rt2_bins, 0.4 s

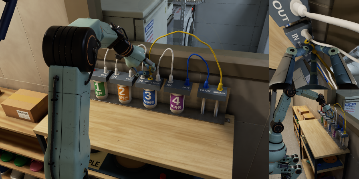R 580 -29 196, 47 -43 -77, 57 -52 63, 10, tips 0 -13 144, 11 5 146, -13 6 145. Base. Camera -277 -303 718, 76 31 -57, 34 -94 -5

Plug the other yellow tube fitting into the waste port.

0 128 128 120 132 134 128 243 128 128 128 128 128 128 128 128 128 128 128 128
